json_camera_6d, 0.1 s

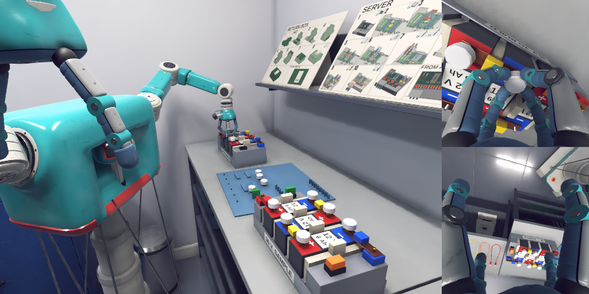R -145 4 220, 6 94 33, 27 -33 90, 126, tips 0 -73 123, 72 0 123, 0 72 123, -72 0 123. L 38 -68 1270, 7 94 33, -100 7 -1, 23, tips 0 17 123, 17 0 124, 0 -19 124, -19 0 124. Base. Camera 1341, -7 -94 -32
{"right": {"position": [-0.145, 0.004, 0.220], "rotation": [-0.961, -0.033, 0.274, 0.269, -0.332, 0.904], "gripper": 0.126, "thumb": [0.000, -0.073, 0.123], "index": [0.072, 0.000, 0.123], "middle": [0.000, 0.072, 0.123], "ring": [-0.072, 0.000, 0.123]}, "left": {"position": [0.038, -0.068, 1.270], "rotation": [0.028, 0.330, -0.943, -0.997, 0.071, -0.005], "gripper": 0.023, "thumb": [0.000, 0.017, 0.123], "index": [0.017, 0.000, 0.124], "middle": [0.000, -0.019, 0.124], "ring": [-0.019, 0.000, 0.124]}, "base": [0.000, 0.000, 0.000]}

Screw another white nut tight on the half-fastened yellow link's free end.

{"right": {"position": [-0.145, 0.004, 0.220], "rotation": [-0.961, -0.033, 0.274, 0.269, -0.332, 0.904], "gripper": 0.126, "thumb": [0.000, -0.073, 0.123], "index": [0.072, 0.000, 0.123], "middle": [0.000, 0.072, 0.123], "ring": [-0.072, 0.000, 0.123]}, "left": {"position": [0.038, -0.069, 1.270], "rotation": [0.141, 0.320, -0.937, -0.988, 0.106, -0.112], "gripper": 0.027, "thumb": [0.000, 0.020, 0.122], "index": [0.020, 0.000, 0.123], "middle": [0.000, -0.022, 0.123], "ring": [-0.022, 0.000, 0.123]}, "base": [0.000, 0.000, 0.000]}
